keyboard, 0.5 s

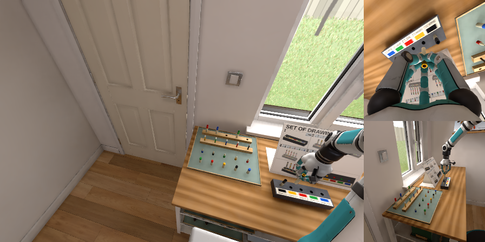R 566 682 359, 0 100 2, 14 -2 99, 8, tips 0 -13 146, 11 -4 147, 7 9 147, -7 10 146, -11 -4 147. Base. Camera 845, 0 68 73, 100 0 0

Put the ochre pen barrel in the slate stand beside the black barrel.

> f48 x8
